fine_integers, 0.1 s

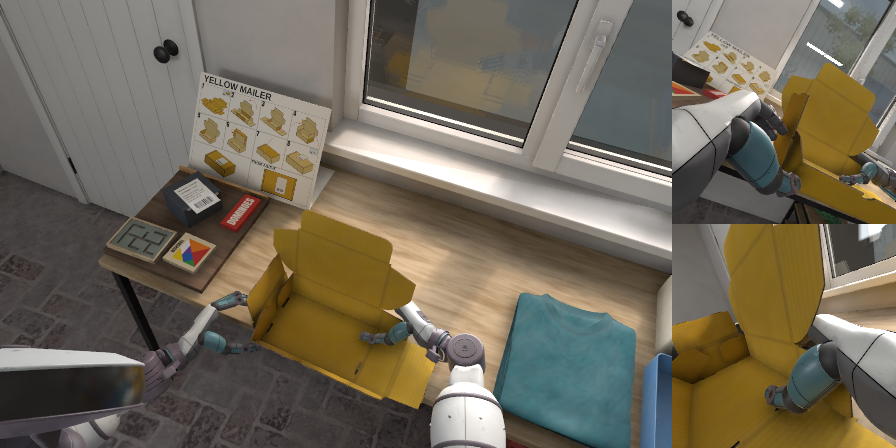R 754 -129 782, -27 79 -55, 81 49 33, 46, tips 32 27 152, 29 95 155, 6 91 155. L 608 99 815, 53 -79 -29, -83 -42 -38, 72, tips 21 -12 153, 30 -104 155, 6 -105 155. Base. Camera 101 -323 1895, 61 27 -75, 43 -90 3
75443,-12914,78237,-9489,-21041,-9164,4571,3151,2694,15241,2946,9521,15462,564,9090,15458,60846,9909,81525,17576,-14615,16248,7244,2097,-1173,15348,2991,-10423,15471,632,-10491,15463,0,0,0

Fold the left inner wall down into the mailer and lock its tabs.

75353,-12862,77724,-9476,-21136,-9207,4996,2147,2208,15295,2989,9386,15432,561,9055,15461,61520,9543,83498,18403,-16879,15853,7269,2110,-1200,15348,3085,-10522,15475,644,-10469,15454,2,7,1
